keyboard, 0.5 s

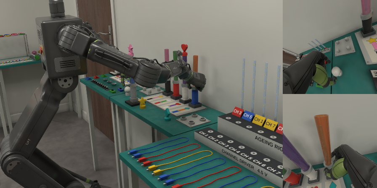R 242 488 1590, -4 75 66, 100 1 5, 21, tips 14 21 124, 15 72 125, 6 44 72, -10 40 64, -21 39 58. L -112 527 1869, 0 100 0, -58 0 -81, 33, tips 15 -14 124, 15 -80 125, 6 -43 74, -10 -40 66, -22 -39 59. Base. Camera 1352, -2 31 95, 100 6 0

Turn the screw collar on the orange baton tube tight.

R> a1 s1 e22 x19 thumb 1 14 -2 index 2 -14 -3 middle 1 0 -4 ring 0 0 -4 little 0 0 -4 L> x1
